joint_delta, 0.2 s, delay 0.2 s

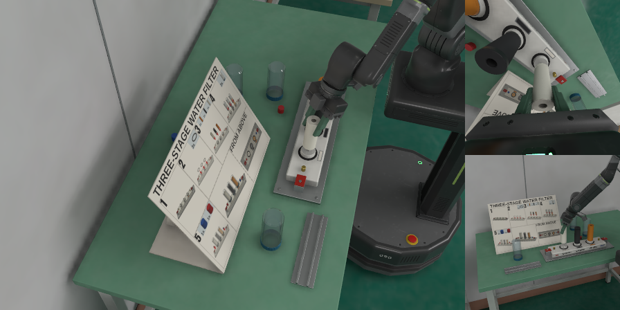R joints -59 32 105 -9 22 17, 372 376 163, 23 28 -93, -77 64 0, 37. Torso joints 509. Base. Camera 304 1333 1248, 19 -58 -79, -96 -29 -1

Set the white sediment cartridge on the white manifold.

R501513506493481507490 B500500500
